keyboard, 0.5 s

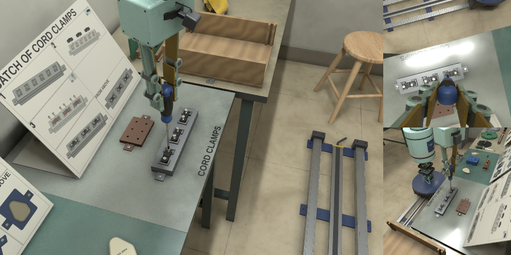R -60 512 602, 0 100 0, -64 0 -77, 32. Camera 726, 0 71 70, 100 0 0

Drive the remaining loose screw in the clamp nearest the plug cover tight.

> a2 r9 s2 q35 x32
